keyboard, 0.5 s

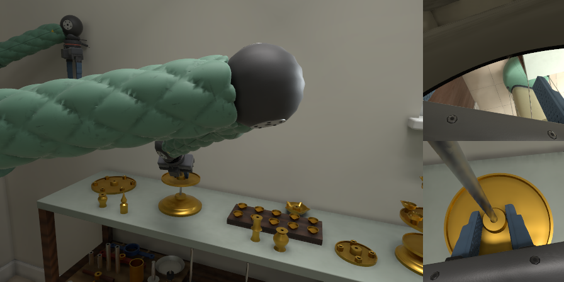R -88 374 981, 11 71 70, 99 -1 -15, 31. L -597 69 1303, 0 100 0, 66 0 -75, 110. Base. Camera 500, 1 24 97, 100 -6 0

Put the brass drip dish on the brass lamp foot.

R> d1 f50 x31
